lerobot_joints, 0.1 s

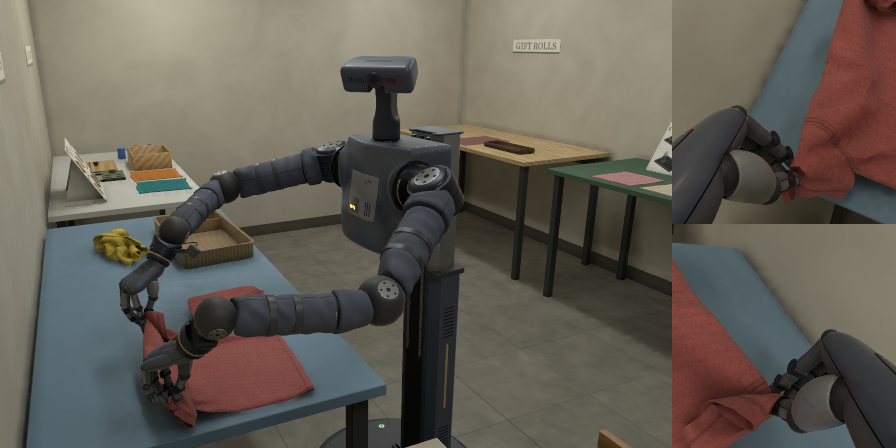R joints 76 32 -87 82 -128 49 -138, 675 -101 103, 9 4 -100, 94 34 9, 0, tips 14 35 125, 22 49 125, 2 51 127, -12 47 122, -28 49 110. L joints 58 31 -42 56 80 -66 -46, 696 233 96, 6 -8 -100, -61 78 -10, 0, tips 15 -38 125, 22 -53 126, 3 -51 127, -13 -47 122, -28 -49 109. Torso joints 693. Base. Camera 905 1227 724, -48 -83 -30, -87 50 -1
{"right_j1.pos": 75.9, "right_j2.pos": 31.7, "right_j3.pos": -86.9, "right_j4.pos": 81.7, "right_j5.pos": -128.2, "right_j6.pos": 48.9, "right_j7.pos": -138.0, "right_grip.pos": 0, "right_thumb_x.pos": 14.5, "right_thumb_y.pos": 34.7, "right_thumb_z.pos": 125.2, "right_index_x.pos": 21.9, "right_index_y.pos": 48.9, "right_index_z.pos": 125.3, "right_middle_x.pos": 2.3, "right_middle_y.pos": 50.6, "right_middle_z.pos": 126.6, "right_ring_x.pos": -12.3, "right_ring_y.pos": 47.2, "right_ring_z.pos": 122.0, "right_little_x.pos": -28.0, "right_little_y.pos": 49.2, "right_little_z.pos": 109.7, "left_j1.pos": 58.5, "left_j2.pos": 30.7, "left_j3.pos": -41.9, "left_j4.pos": 55.7, "left_j5.pos": 80.1, "left_j6.pos": -65.5, "left_j7.pos": -45.9, "left_grip.pos": 0, "left_thumb_x.pos": 15.3, "left_thumb_y.pos": -37.5, "left_thumb_z.pos": 125.4, "left_index_x.pos": 21.6, "left_index_y.pos": -53.3, "left_index_z.pos": 126.2, "left_middle_x.pos": 3.5, "left_middle_y.pos": -51.5, "left_middle_z.pos": 127.3, "left_ring_x.pos": -12.7, "left_ring_y.pos": -47.2, "left_ring_z.pos": 121.8, "left_little_x.pos": -27.8, "left_little_y.pos": -49.2, "left_little_z.pos": 109.2, "t1.pos": 693.4, "forward.pos": 0.0, "left.pos": 0.0, "turn_left.pos": 0.0}

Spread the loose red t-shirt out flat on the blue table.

{"right_j1.pos": 74.9, "right_j2.pos": 29.7, "right_j3.pos": -87.3, "right_j4.pos": 76.4, "right_j5.pos": -127.4, "right_j6.pos": 45.9, "right_j7.pos": -140.4, "right_grip.pos": 0, "right_thumb_x.pos": 20.2, "right_thumb_y.pos": 76.9, "right_thumb_z.pos": 102.6, "right_index_x.pos": 17.8, "right_index_y.pos": 27.3, "right_index_z.pos": 113.9, "right_middle_x.pos": 5.4, "right_middle_y.pos": 36.5, "right_middle_z.pos": 118.5, "right_ring_x.pos": -12.3, "right_ring_y.pos": 47.1, "right_ring_z.pos": 122.0, "right_little_x.pos": -27.9, "right_little_y.pos": 49.1, "right_little_z.pos": 109.7, "left_j1.pos": 60.1, "left_j2.pos": 27.2, "left_j3.pos": -42.0, "left_j4.pos": 47.9, "left_j5.pos": 80.0, "left_j6.pos": -64.1, "left_j7.pos": -50.5, "left_grip.pos": 0, "left_thumb_x.pos": 20.9, "left_thumb_y.pos": -80.3, "left_thumb_z.pos": 101.5, "left_index_x.pos": 18.6, "left_index_y.pos": -30.5, "left_index_z.pos": 115.0, "left_middle_x.pos": 5.2, "left_middle_y.pos": -36.0, "left_middle_z.pos": 119.1, "left_ring_x.pos": -12.7, "left_ring_y.pos": -47.6, "left_ring_z.pos": 121.8, "left_little_x.pos": -27.7, "left_little_y.pos": -49.2, "left_little_z.pos": 109.3, "t1.pos": 693.4, "forward.pos": 0.0, "left.pos": 0.0, "turn_left.pos": 0.0}
